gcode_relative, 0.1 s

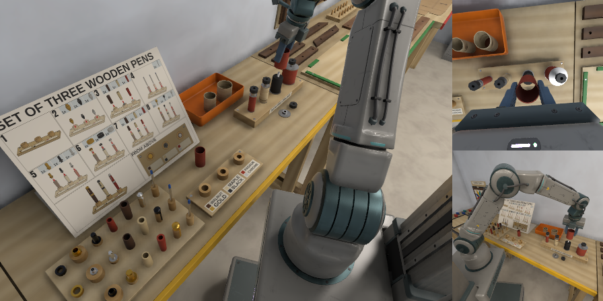R 215 -584 1033, 16 -8 -98, -44 -90 1, 41. Base. Camera 217 312 1495, 12 -67 -73, -97 -23 5

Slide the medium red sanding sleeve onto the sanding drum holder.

G91 G1 X-0.4 Y-0.3 Z-11.1 A0.0 B0.0 C0.0 S39.2
